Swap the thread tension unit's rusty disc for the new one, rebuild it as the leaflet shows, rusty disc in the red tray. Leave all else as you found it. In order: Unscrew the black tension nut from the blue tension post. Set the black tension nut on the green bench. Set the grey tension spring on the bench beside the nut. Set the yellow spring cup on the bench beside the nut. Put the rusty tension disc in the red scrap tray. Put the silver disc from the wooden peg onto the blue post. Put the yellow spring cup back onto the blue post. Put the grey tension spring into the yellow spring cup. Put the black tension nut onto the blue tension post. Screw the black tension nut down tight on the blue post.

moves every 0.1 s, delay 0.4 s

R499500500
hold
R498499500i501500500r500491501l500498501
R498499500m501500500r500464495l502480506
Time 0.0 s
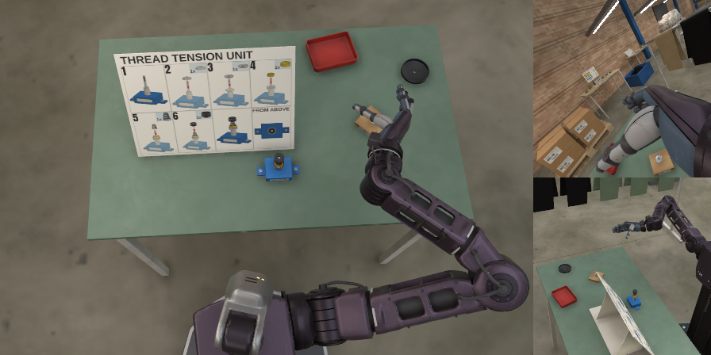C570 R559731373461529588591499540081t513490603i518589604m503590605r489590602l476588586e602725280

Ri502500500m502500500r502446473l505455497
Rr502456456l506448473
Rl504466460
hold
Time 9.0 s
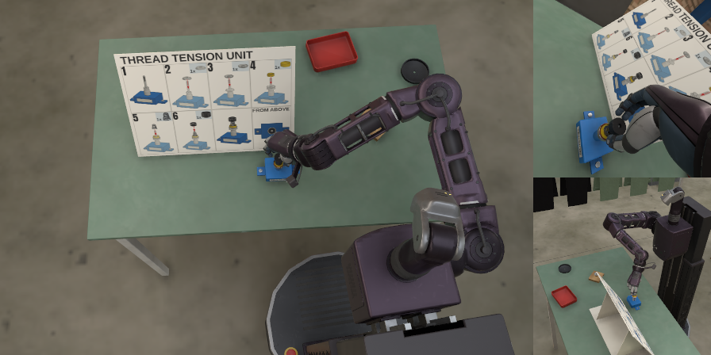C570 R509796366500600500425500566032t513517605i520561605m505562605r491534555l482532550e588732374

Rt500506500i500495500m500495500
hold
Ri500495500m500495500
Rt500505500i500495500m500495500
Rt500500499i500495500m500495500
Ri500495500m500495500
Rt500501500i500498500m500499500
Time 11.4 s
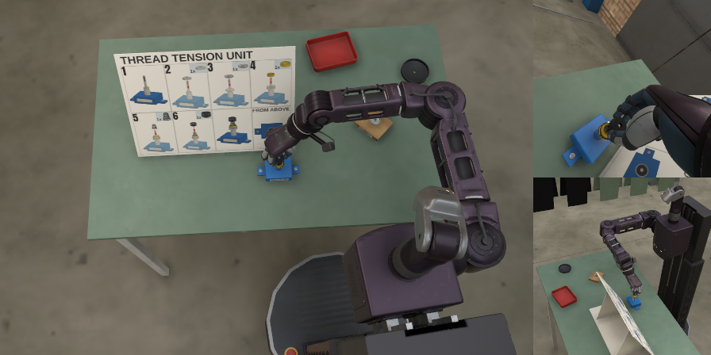C570 R510796366499600500411499455016t514524604i520552605m505553605r492535548l482534543e595750377

Rt500509498i499496499m500496499
Rt500499500i500501500m500501500r500500501l500499500
Rt500497500i500503500m500503500r500499501l500499500
Rt500496500i500505500m500504500
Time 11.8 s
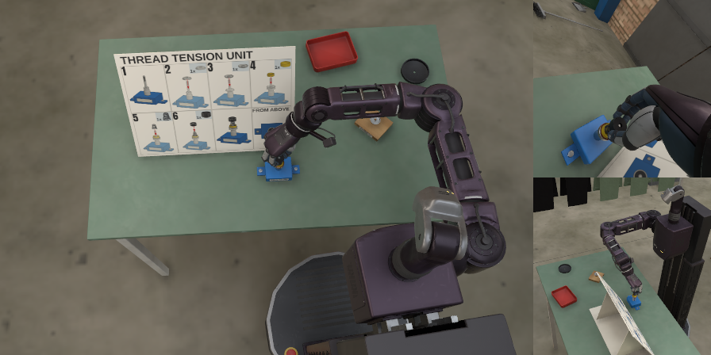C570 R510796366499600500412499452016t514524604i520552605m505553605r492535547l482535543e595750377

R499500499t500492500i500511500m500509500r500500502l501499502
Rt499493500i500509500r500498503l501499504
Rt499496500r500499505
Rr500500503
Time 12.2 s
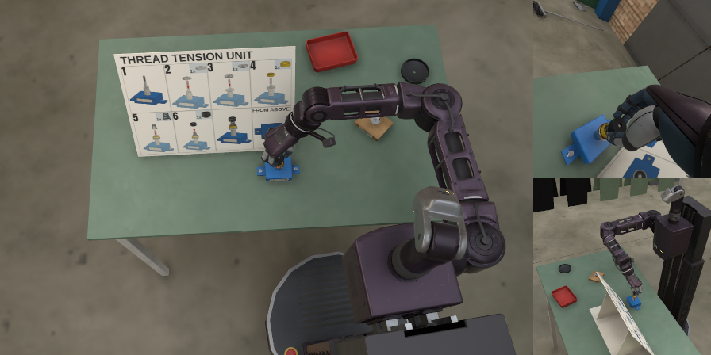C570 R510796366500600500412500452022t514520605i520555605m505556605r492535548l481534543e595750377

Rm501501500r500500502l500500501
Rr500500502l500500501
R492500500500501500500l500500501
R483500500500503500500l500500501
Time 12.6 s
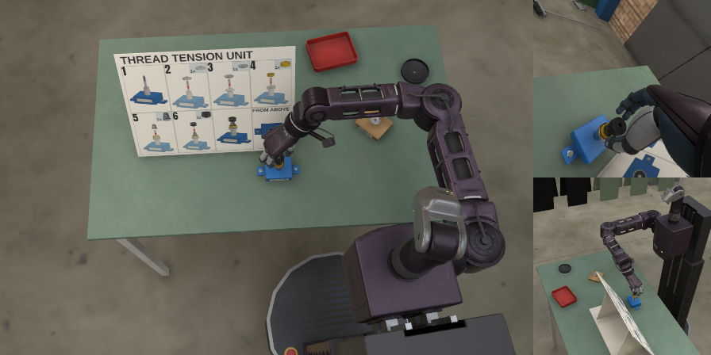C570 R509796366500600500412500452037t513514605i520564605m505563605r492534552l482533547e595750377

R479500499500505500500r500500501l500500501
R482500497501505500500r500500501l500500501
R486500493501505500500t501506499l500500501
R490499489500505500500t503508499l500500501
R495499486500505500500t505509499
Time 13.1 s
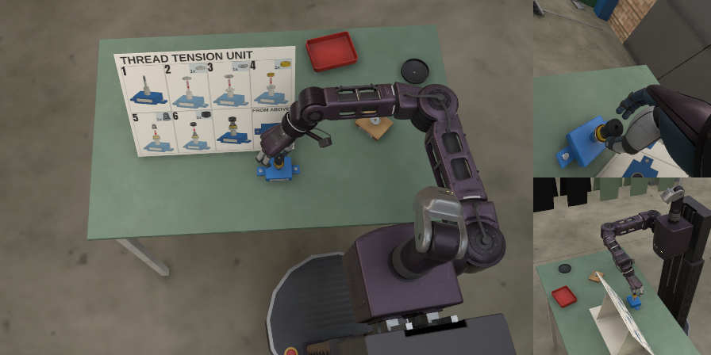C570 R505796366500600500411500455040t512511605i520564605m506564605r492533554l482533548e590750376

R502500486500506500500l501500501
R508500488500506500500t508503501
R513500494500506500500t507499501e512490502
R513500501500505500500t505496501
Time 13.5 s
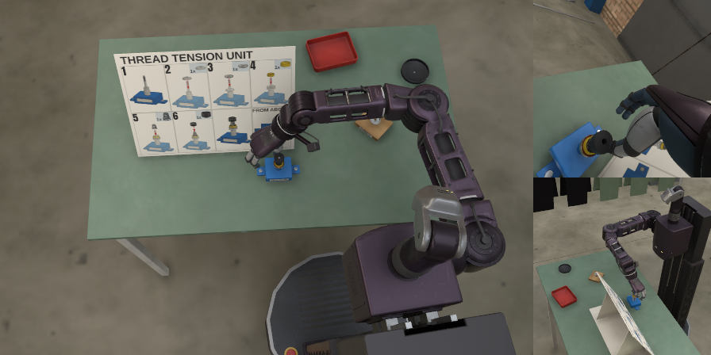C570 R500796364500600501408500461038t507513604i520564605m506564605r492533555l482533549e587749376

R512500506500505500500t501495501
R508500510500505500500t498494501
R504500514500505500500t496493501
R498500514500505500500t495494501
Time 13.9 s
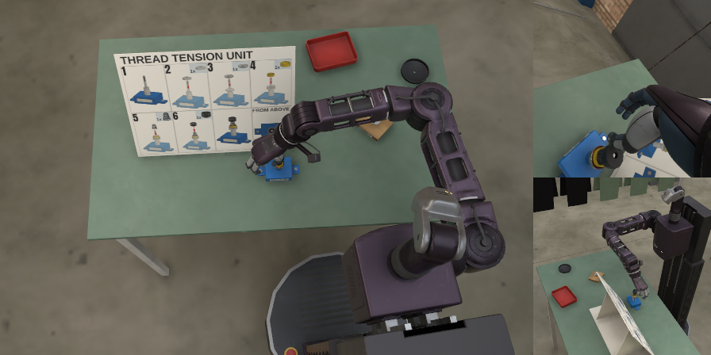C570 R503796361500600501406501467031t515521604i520564605m506564605r492533555l483533550e590746376

R492500513500505500500t492496500
R487500509500505500500t491501500
R485500503500505500500t491506499
R486500496500505500500t494509499
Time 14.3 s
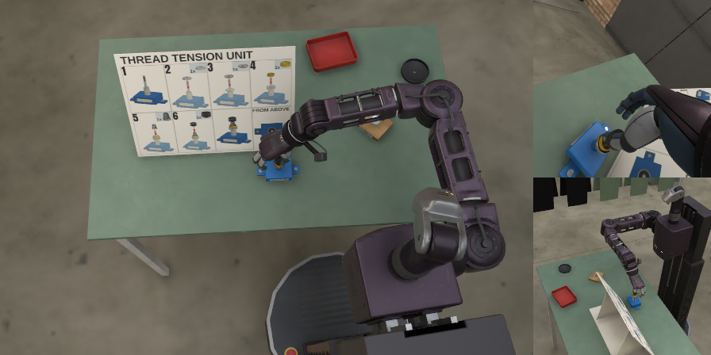C570 R506796364500600501403500475037t521514605i520564605m506564605r492533555l483533550e594745377

R489500490500505501500t498511499
R494499487500505501500t502510500
R500499485500505500500t506509500
R507500487500505500500t509504501
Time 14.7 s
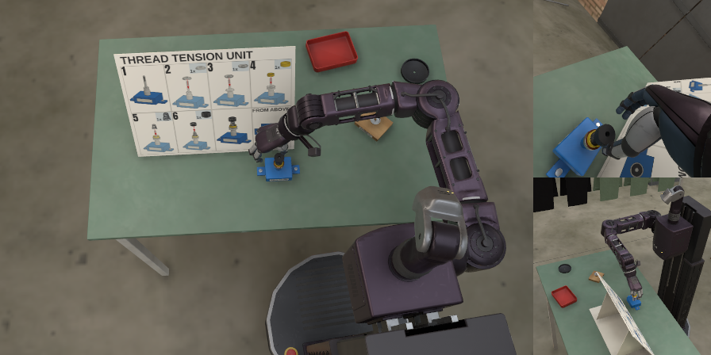C570 R502796368501600500402501482044t509507604i520564605m506564605r492533555l483533550e590745376

R512501492500505500500t510499501
R514501500500506500500t508494501e510492501
R513501506500506500500t505491501
R510500510500505500500t501489501
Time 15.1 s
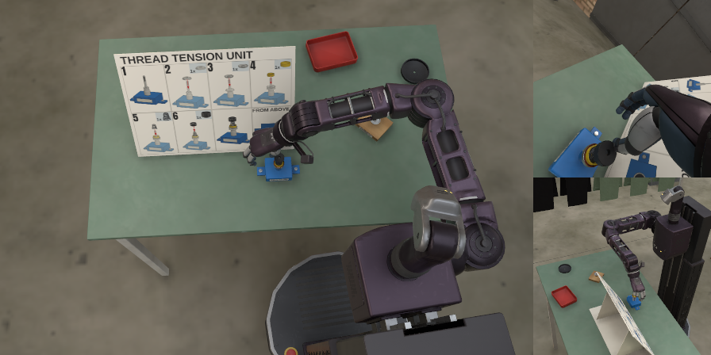C570 R500795363500600500401500489029t506522603i520564605m506564605r492533555l483533550e589742376

R505500514500505500500t497490501
R499500515501505500500t494491501
R494500515501505500500t493494501
R489500511500505500500t492500501
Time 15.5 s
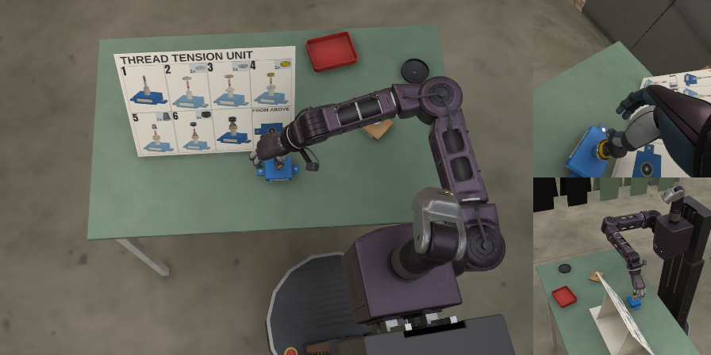C570 R504795363500600500400500495029t518522603i520564605m506564605r492533555l483533550e592740376

R486500504500505500500t491506500
R486500496500505500500t492511500
R488500491500505500500t497514500
R493499487500505500500t502514500
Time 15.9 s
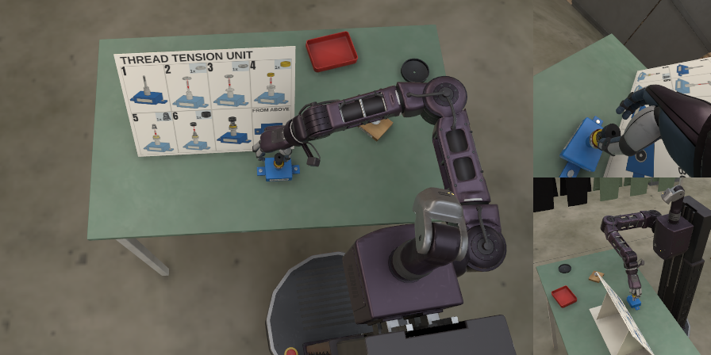C570 R505795368500600501400500503045t519506605i520564605m506564605r492533555l483533550e593740376

R499499485501505500500t508512500
R505500486500506500500t510506500
R511501490500506500500t510499501
R514501498500505500500t509494501e510495501
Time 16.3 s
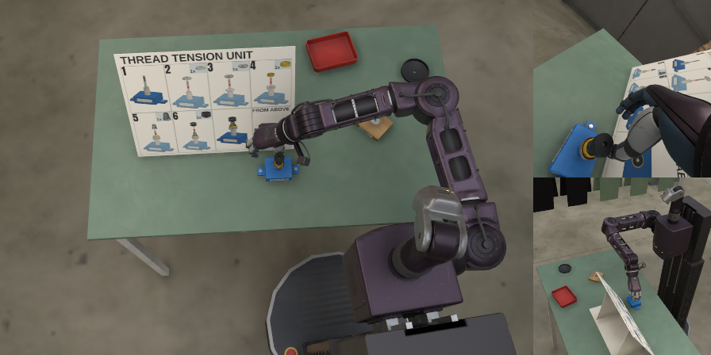C570 R500795368500600500401500510040t502511604i520564605m506564605r492533555l483533550e588739375

R514501505500505500500t506491501
R511501510500506500500t501489501
R507501514500506500500t497489501
R502501515500505500500t494490501
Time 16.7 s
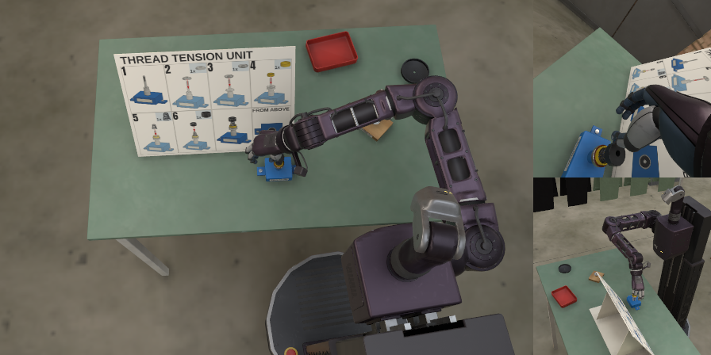C570 R502795364500600501402500518026t513526603i520564605m506564605r492533555l483533550e590737375

R496501516501505500500t493492501
R491500513501505500500t490499501
R486500506500505500500t491506501
R485500499500505500500t490513500
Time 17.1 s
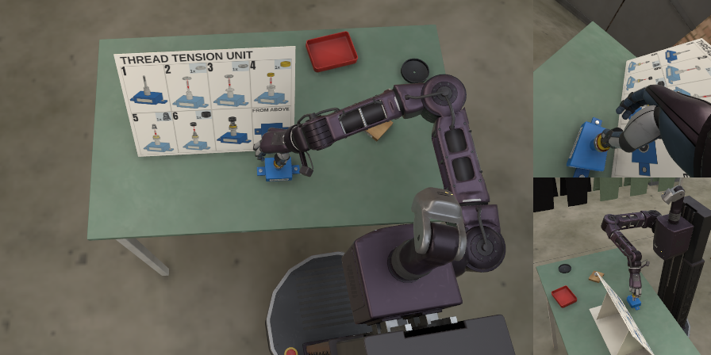C570 R506795367500600500403500525037t524514604i520564605m506564605r492533555l483533550e593737376

R487500493500505500500t494518500
R491500488500505500500t501520500
R497499485500505500500t508518500
R504500485501505500500t511511500
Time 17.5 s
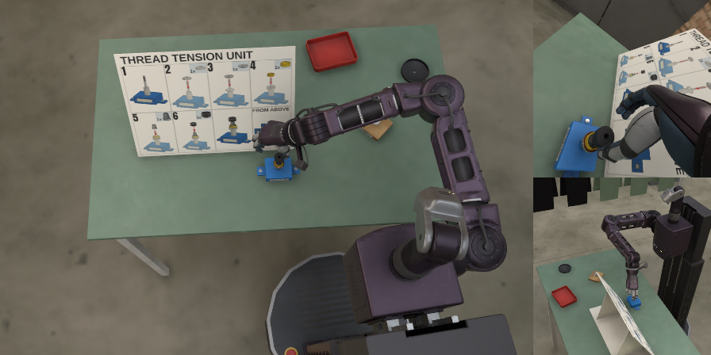C570 R504795371500600500405500531052t513499604i520564605m506564605r492533555l483533550e591737375

R510500489500506501500t511502501
R513501496500506500500t509495502
R515501503500506500500t507490502e509496501
R513502508500505500500t503485503
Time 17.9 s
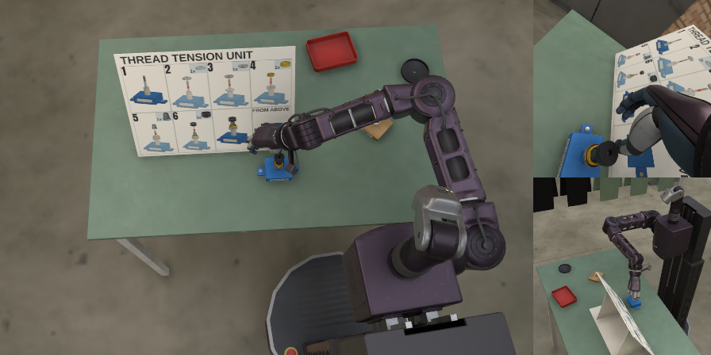C570 R501795368500600500408500538027t504525602i520564605m506564605r492533555l483533550e587737375

R510502513500505500500t498482503
R505502515500505499500t494480503
R500501516500505499500t488481502
R495501514501505500500t482485501
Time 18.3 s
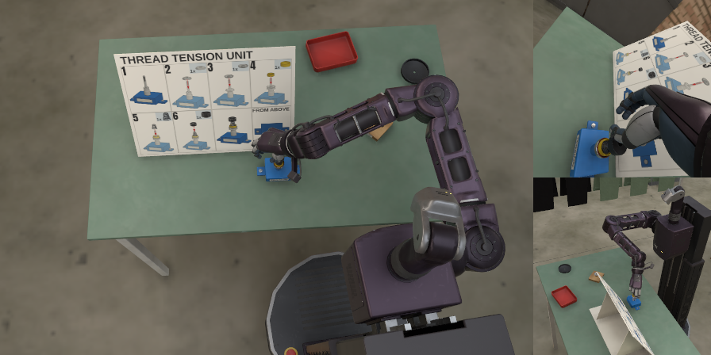C570 R505795366500600501411500545021t521530602i520564605m506564605r492533555l483533550e590735375

R492502511501505500500t478491501
R492502506501505500500t477498500
R492501501501505500500t476505500
R496501496501505500500t477511500
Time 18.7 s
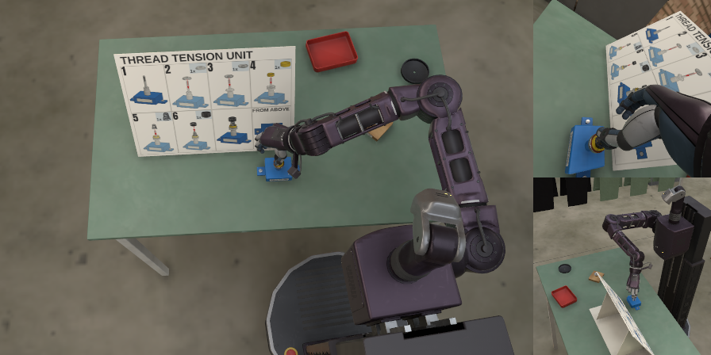C570 R505795370500600500414500551041t531511604i520564605m506564605r492533555l483533550e589736375

R500501493500504500500t480513499
R506501492500504500500t482514498
R512501493501504500500t486512498
R519501496501505500500t489509498
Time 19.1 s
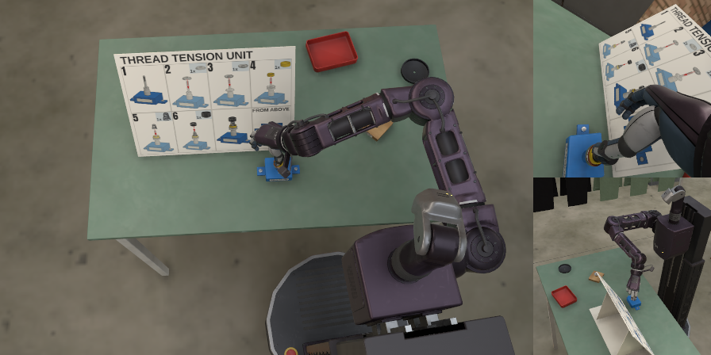C570 R501795370500600500419500558050t520501604i520564605m506564605r492533555l483533550e584736374

R524501499500505500500
R521500502e514495502
R511500503500501500500t494501499
Rt505498501
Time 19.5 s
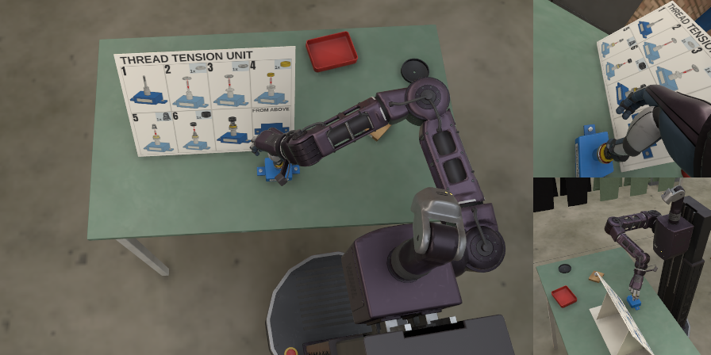C570 R503795366500600501422499563033t510518604i520564605m506564605r492533555l483533550e585736374

Rt510496502
Rt510496501
Rt507498501
R500499500
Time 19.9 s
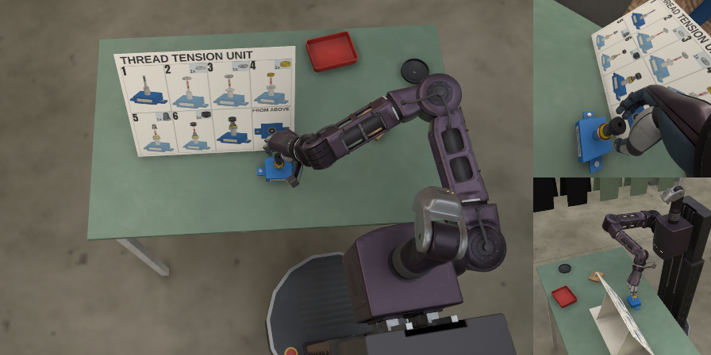C570 R510795366499600500425499566032t501519603i520564605m506564605r492533555l483533550e589734375

R500497500
R500493501
R500491501
R500490500
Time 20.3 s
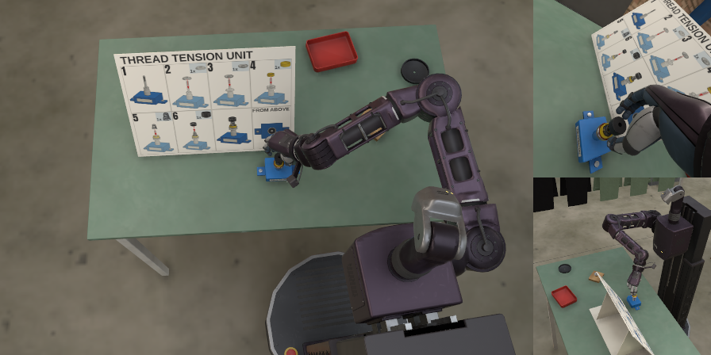C570 R510795366500600500425499566036t511515604i520564605m506564605r492533555l483533550e589734375

R500492498
R499497497
R498503497
R499508498
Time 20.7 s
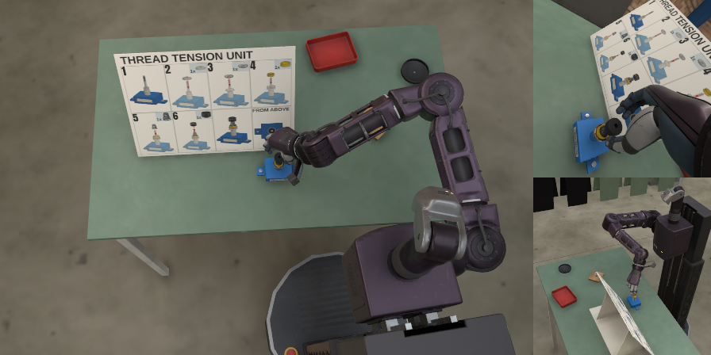C570 R510792367500600500425499566036t513515605i520564605m506564605r492533555l483533550e590733374

R500510499
R500509499
R499506499
hold
